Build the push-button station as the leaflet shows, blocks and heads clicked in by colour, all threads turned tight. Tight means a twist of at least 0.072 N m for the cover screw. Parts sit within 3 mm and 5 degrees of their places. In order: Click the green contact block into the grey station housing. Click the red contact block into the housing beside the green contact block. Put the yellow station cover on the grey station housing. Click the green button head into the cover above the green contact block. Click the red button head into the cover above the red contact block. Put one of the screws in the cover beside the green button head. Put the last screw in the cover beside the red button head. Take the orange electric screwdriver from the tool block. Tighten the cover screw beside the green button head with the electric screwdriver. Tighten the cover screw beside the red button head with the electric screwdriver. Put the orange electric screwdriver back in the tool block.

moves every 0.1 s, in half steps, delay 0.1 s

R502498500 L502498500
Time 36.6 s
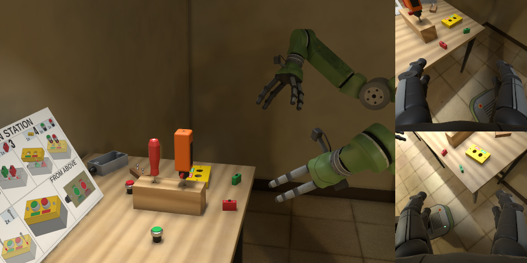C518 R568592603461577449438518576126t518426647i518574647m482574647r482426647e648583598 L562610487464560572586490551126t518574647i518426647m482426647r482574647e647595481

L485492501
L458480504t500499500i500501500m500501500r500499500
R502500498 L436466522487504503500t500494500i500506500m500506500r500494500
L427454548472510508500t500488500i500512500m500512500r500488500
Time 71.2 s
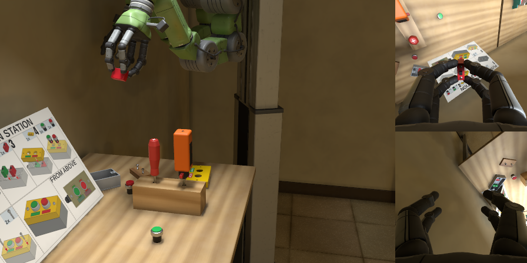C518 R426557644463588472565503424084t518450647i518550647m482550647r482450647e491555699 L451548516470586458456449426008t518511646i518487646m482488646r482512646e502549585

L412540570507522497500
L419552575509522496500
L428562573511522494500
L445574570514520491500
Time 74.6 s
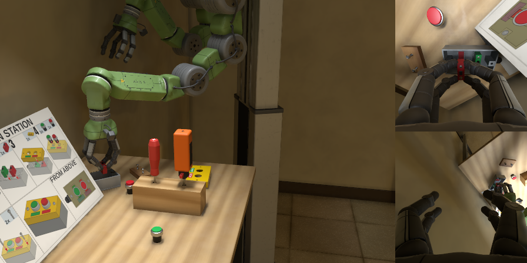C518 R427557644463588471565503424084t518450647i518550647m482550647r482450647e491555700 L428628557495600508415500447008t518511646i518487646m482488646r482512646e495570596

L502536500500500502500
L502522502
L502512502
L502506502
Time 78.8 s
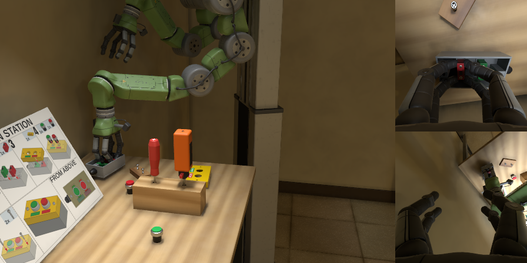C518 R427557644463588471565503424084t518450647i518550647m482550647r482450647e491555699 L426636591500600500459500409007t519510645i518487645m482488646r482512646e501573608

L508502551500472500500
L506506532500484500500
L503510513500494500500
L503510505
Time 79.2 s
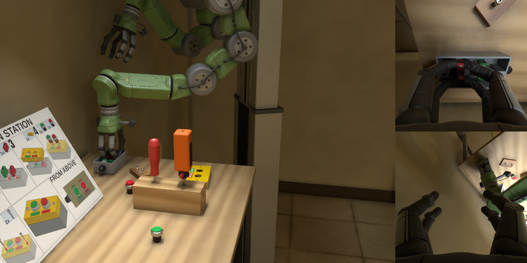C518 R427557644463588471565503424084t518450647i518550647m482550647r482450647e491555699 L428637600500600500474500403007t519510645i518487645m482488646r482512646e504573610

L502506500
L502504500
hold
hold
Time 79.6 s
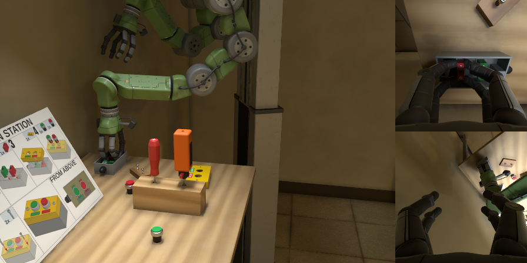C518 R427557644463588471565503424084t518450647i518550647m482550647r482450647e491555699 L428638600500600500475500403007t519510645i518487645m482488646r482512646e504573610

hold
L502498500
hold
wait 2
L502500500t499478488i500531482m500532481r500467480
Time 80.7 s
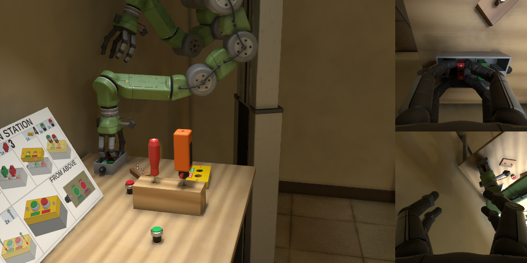C518 R427557644463588471565503424084t518450647i518550647m482550647r482450647e491555699 L427638600500600500474500403011t519512646i518486646m482487647r482514647e504573610

Lt500502499i500497499r500502499
Li500497500m500498500
Li500497500m500498500
Li500497500
Lm500498500
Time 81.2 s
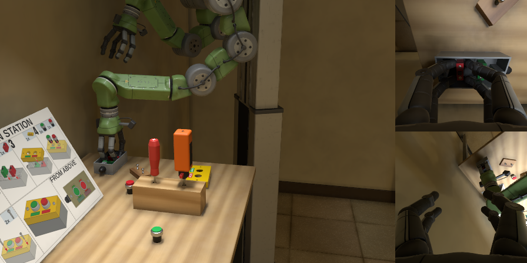C518 R427557644463588471565503424084t518450647i518550647m482550647r482450647e491555699 L427638600501600500474501403014t519514645i518484645m482485646r482515646e503573610

L504502503i500497501
L505500503i500497501r500501501
L505494503
L504488503
L502482500
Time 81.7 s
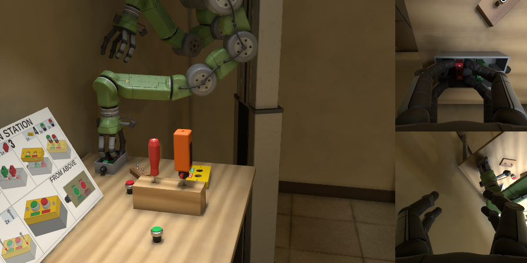C518 R426557644463588471565503424084t518450647i518550647m482550647r482450647e491555699 L428638600501600500474500403017t519514645i518482646m482483646r482515646e504573611

L502480500m500501500
L502484500t500501501i500502500r500501500
Lt500502501m500499500
Lt500502501m500499500
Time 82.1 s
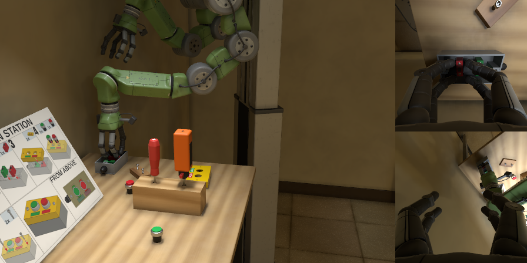C518 R427557644463588471565503424084t518450647i518550647m482550647r482450647e491555699 L428634600500600500474500403017t519515645i518481646m482483646r482516646e504572611

Lt500502501r500501500
hold
L502484500
L502462500t500502500i500499500m500499500r500502500
L501440486500496500500t500506500i500494500m500494500r500506500
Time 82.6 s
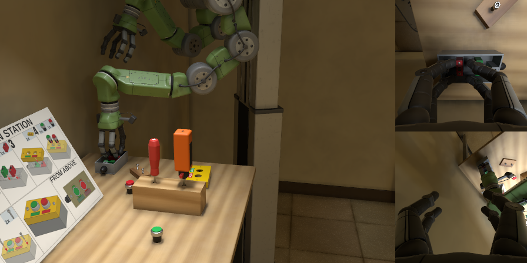C518 R426557644463588471565503424084t518450647i518550647m482550647r482450647e491555699 L428633600500600500474500403018t519517647i518483646m482483646r482517646e504572611

L499424463500490500500
L497420436500484500500
L495428413500478500500
L498436400500474500500
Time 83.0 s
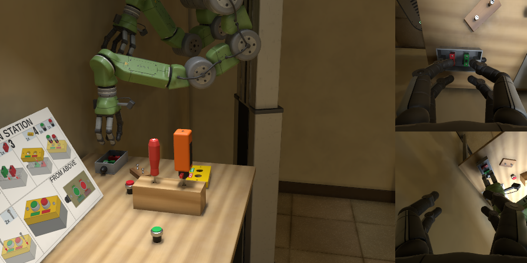C518 R427557644463588471565503424084t518450647i518550647m482550647r482450647e491555699 L427618592500600500481500402029t519523647i518478646m482477646r482522646e502566609

L501440394500472500500
L505446395500472500500
L512450392498474500500
L518458391498474500500
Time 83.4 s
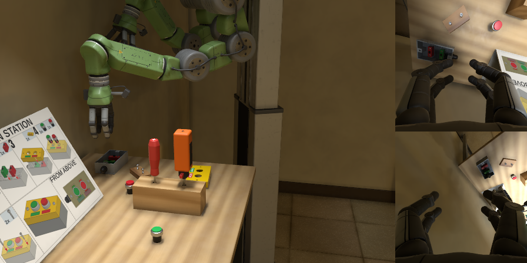C518 R426557644463588471565503424084t518450647i518550647m482550647r482450647e491555699 L427605569500600501502501400030t519523647i518477646m482477646r482523646e495558601

L523464390498472500500
L529470390498472500500
L533476388498472500500
L539484390498470500500
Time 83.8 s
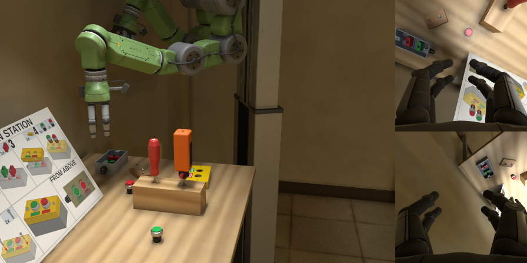C518 R427557644463588471565503424084t518450647i518550647m482550647r482450647e491555699 L431597544500600501523501403030t519523647i518477646m482477646r482523646e491552589

Re498498500 L545490389498470500500e494492440
L549500392498470502500
L552506394498468502500
L558516400498468500500
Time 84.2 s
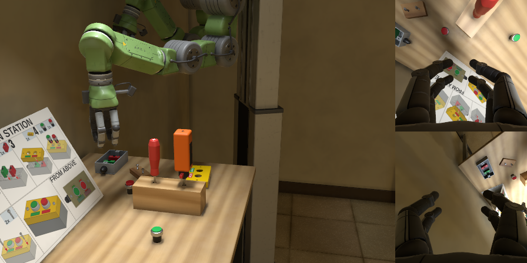C518 R427557644463588471565503424084t518450647i518550647m482550647r482450647e491555700 L440595519500600501544501410030t519523647i518477646m482477646r482523646e490549576

L561526404496468499500
L564538409496466499500
L564548415498466500500
L565560422498468502500
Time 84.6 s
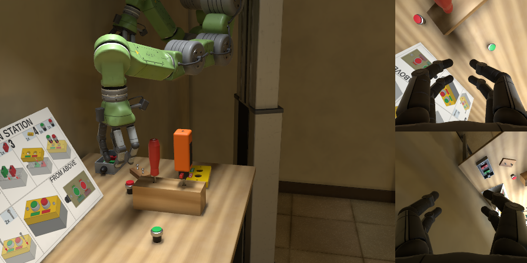C518 R427557644463588471565503424084t518450647i518550647m482550647r482450647e491555700 L453601497500600501565501424030t519523647i518477646m482477646r482523646e492547563

L564570429496468501500
L561576441496468499500
L557578453496472499500
L542566474496482499500
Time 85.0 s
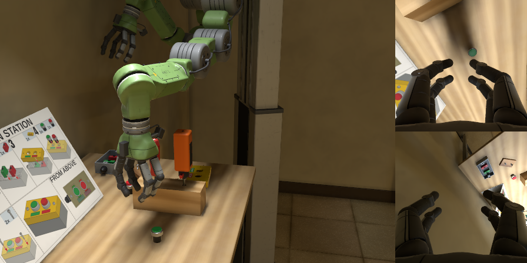C518 R427557644463588471565503424084t518450647i518550647m482550647r482450647e491555700 L467615480500600501582501443030t519523647i518477646m482477646r482523646e496548551

L520546500498492502500
L508528512
L503518513
L502508509
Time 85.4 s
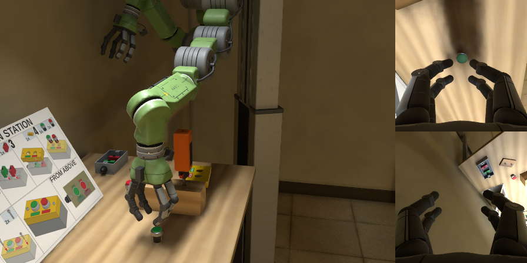C518 R427557643463588471565503424084t518450647i518550647m482550647r482450647e491555700 L473627477499600501587501450030t519523647i518477646m482477646r482523646e499550549

L503504507
L502500502498500500500
hold
hold
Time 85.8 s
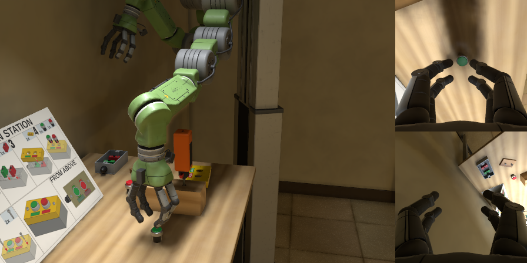C518 R427557644463588471565503424084t518450647i518550647m482550647r482450647e491555700 L474628478499600500587500450030t519523647i518477646m482477646r482523646e499552550

hold
hold
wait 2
L503498505
hold
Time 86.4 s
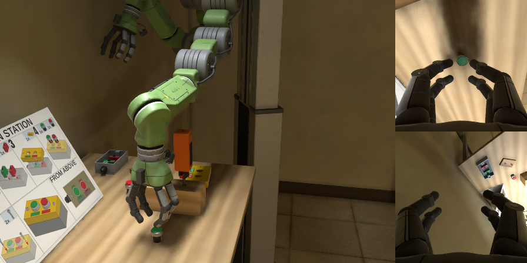C518 R427557644463588471565503424084t518450647i518550647m482550647r482450647e491555700 L473628478499600500587500450030t519523647i518477646m482477646r482523646e499552550

hold
hold
L507518507
L512538513500500498500
L508542510
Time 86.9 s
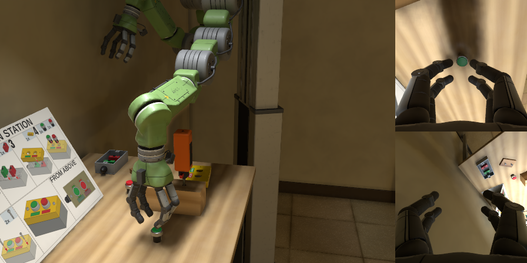C518 R427557644463588471565503424084t518450647i518550647m482550647r482450647e491555700 L474630479500600500587500450030t519523647i518477646m482477646r482523646e500553551

L503532505
L502516502
L502504502
hold
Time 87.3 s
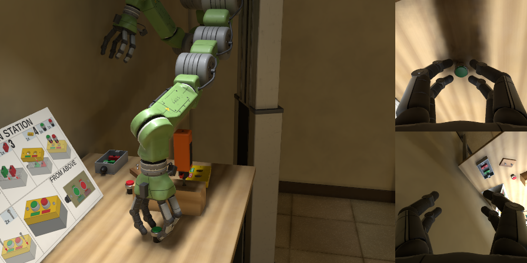C518 R427557644463588471565503424084t518450647i518550647m482550647r482450647e491555700 L475637480500600500587500450030t519523647i518477646m482477646r482523646e499554550

Lt500497500i500502500m500502500r500498500
Lt500495500i500504500m500504500r500495500
Lm500504500
Lt500495500i500504500m500504500r500495500
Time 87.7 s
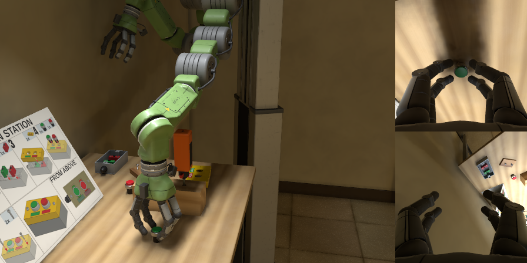C518 R427557644463588471565503424084t518450647i518550647m482550647r482450647e491555700 L475637480500600500587500450026t519521647i518478646m482478646r482522646e499554550

Lt500495500i500504500m500504500r500495500
Lt500495500i500504500m500504500r500495500
Lt500495500i500504500m500504500r500495500
Lt500495500i500504500m500504500r500495500
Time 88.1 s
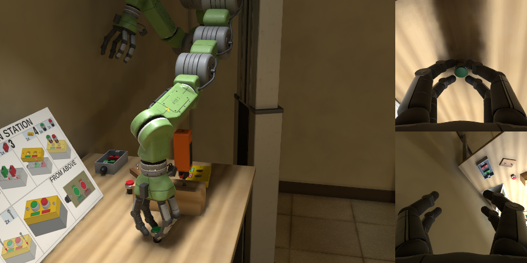C518 R427557644463588471565503424084t518450647i518550647m482550647r482450647e491555700 L475637479500600500587500450016t519515647i518483646m482483646r482516647e499554550

Lt500495500i500504500m500504500r500495500
Lt500495500i500504500m500504500r500495500
Lt500495500i500504500m500505500r500495500
Lt500499500i500505500m500500501r500495500
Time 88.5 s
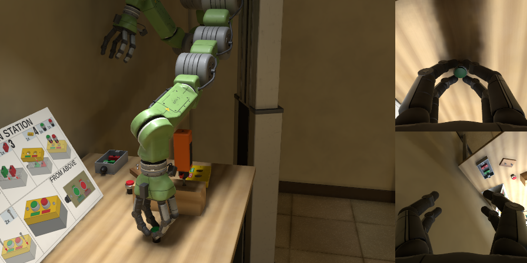C518 R427557644463588471565503424084t518450647i518550647m482550647r482450647e491555700 L475637480500600500587500450006t519509647i518487646m482487647r482511647e499554550

Lt500497498i500504498m500504498r500496498
Lt500492497i500511496m500511496r500489495
Lt500489495i500514494m500516493r500485493
hold
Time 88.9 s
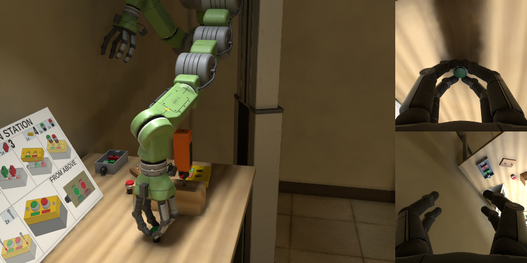C518 R427557644463588471565503424084t518450647i518550647m482550647r482450647e491555700 L475637480500600500587500450001t519507646i518489646m482489646r482508646e499554550

Lt499492496
Lm500512495
hold
L502494502
L502476502
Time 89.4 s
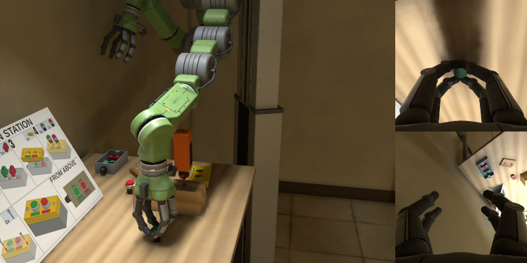C518 R427557644463588471565503424084t518450647i518550647m482550647r482450647e491555700 L475637480500600500587500450000t519504646i518491646m482491646r482506646e499554550

L499454504
L493428507500502502500
L481406510499504504500
L461400519496508507500
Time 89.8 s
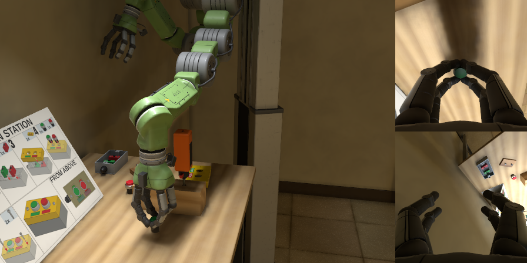C518 R427557643463588472565503424084t518450647i518550647m482550647r482450647e491555700 L474628480500600500586500450000t519504646i518491646m482491646r482506646e500554552

L439404526494510511500
L428408532493512513500
L428410534495514513500
Re498498498 L428414540493514515500e483490523
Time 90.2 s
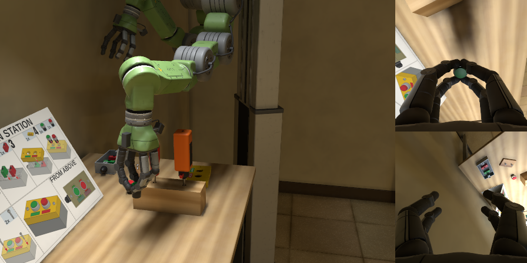C518 R427557644463588472565503424084t518450647i518550647m482550647r482450647e491555700 L462608485492600495582503444000t519504646i518491646m482491646r482506646e498550559

L427416546493514515500e483494531
L427420554491514514500
L428422561491514514500
L431426567491514512500
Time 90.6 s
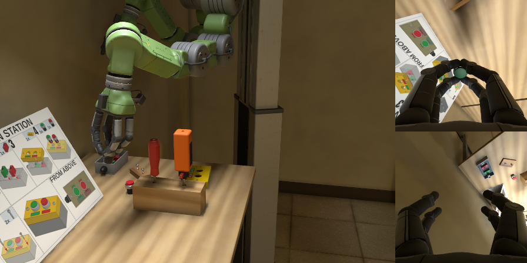C518 R427557644463588472565503424084t518450647i518550647m482550647r482450647e491555700 L446589494481598490576508435000t519504646i518491646m482491646r482506646e494548566

L432428570491514514500
L435434576491514514500
L436438581489514514500
L441440586489514514500
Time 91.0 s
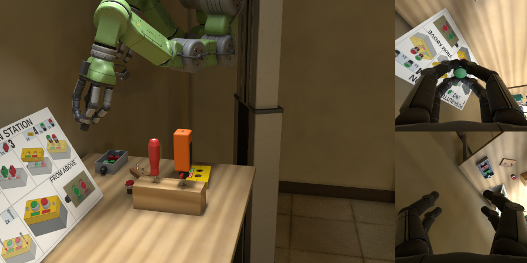C518 R426557644463588472565503424084t518450647i518550647m482550647r482450647e491555700 L431574509470594485567509427000t519504646i518491646m482491646r482506646e492547575

L445442591489514514500
L450446596487514514500
L455452601487512512500
Re498498500 L460454604489512512500e499516547
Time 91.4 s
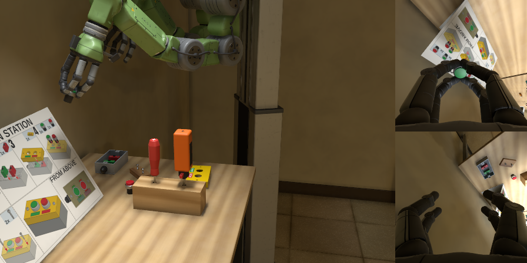C518 R427557644463588472565503424084t518450647i518550647m482550647r482450647e491555700 L418562528459589479559508419000t519504646i518491646m482491646r482506646e491548585

L466458607487512514500
L475464611487512514500
L482466609487510514500
L488474589490508510500
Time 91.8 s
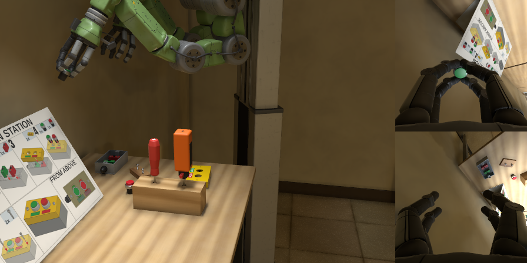C518 R426557644463588472565503424084t518450647i518550647m482550647r482450647e491555700 L410552552448582474551505414000t519504646i518491646m482491646r482506646e493552597

L493482566494506507500
L497490534497504504500
hold
hold
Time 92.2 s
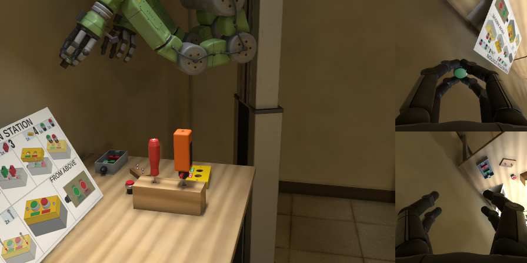C518 R427557644463588471565503424084t518450647i518550647m482550647r482450647e491555700 L408548566443577471547502412000t519504646i518491646m482491646r482506646e495554603

hold
hold
hold
hold
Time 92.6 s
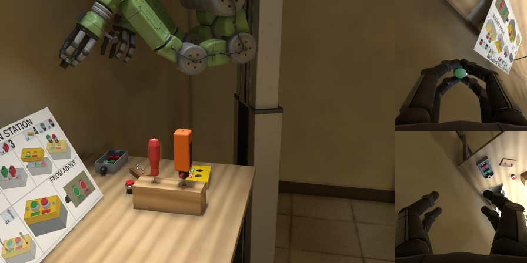C518 R426557644463588471565503424084t518450647i518550647m482550647r482450647e491555700 L408548566443577472547503412000t519504646i518491646m482491646r482506646e495554603

L504500501
hold
hold
hold
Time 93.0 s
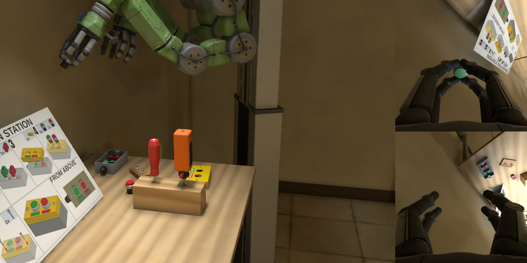C518 R427557644463588471565503424084t518450647i518550647m482550647r482450647e491555700 L408548566443577472547503412000t519504646i518491646m482491646r482506646e495554603

L502498502 B499500503
B498498513
B496496527
L504496503500500502500 B494494540
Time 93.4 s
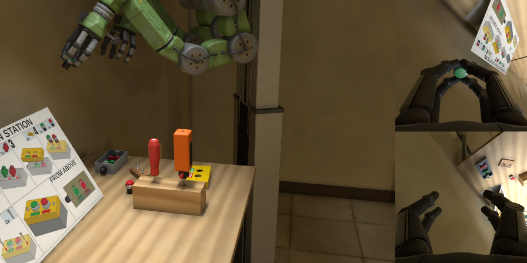C518 R427557641464588470567503426084t518450647i518550647m482550647r482450647e491555699 L411549563443577470549503413000t519504646i518491646m482491646r482506646e496554603

L505496503 B491493551
B490491560
B489490567
B489490571
